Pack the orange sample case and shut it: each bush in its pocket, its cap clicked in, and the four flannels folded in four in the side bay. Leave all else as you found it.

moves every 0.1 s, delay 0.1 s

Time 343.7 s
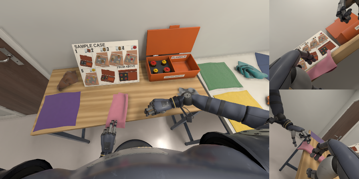C558 R525651302450587493414450487029t515525624i524569625m506568625r490540566l479539560e625588269 L471670287506557582495582443075t515498625i524408626m506408625r490460566l478461559e465609177 E492558

hold
L501500506500501500500
L502500513500502500500
L503499519500503500500e491510509
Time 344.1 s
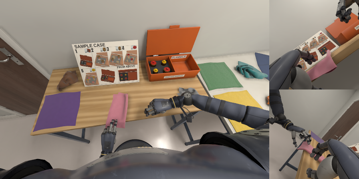C558 R525651302450587493414450487029t515525624i524569625m506568625r490540566l479539560e625588269 L471670289507557582495582443075t515498625i524408626m506408625r490460566l478461559e464610179 E492558

R500500500 L504498520500503500500e488511509
L504498518500502500500e491509509
L503497514500502500500e494506507
L504493509e497502502
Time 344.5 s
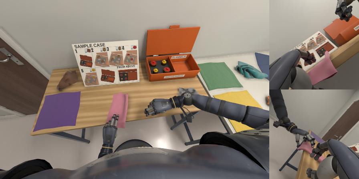C558 R525651302450587493414450487029t515525624i524569625m506568625r490540566l479539560e626588269 L473669297510557582493582444075t515498625i524408626m506408625r490460566l478461559e460614182 E492558

L503491503
L502490498
L500490496
L500490495
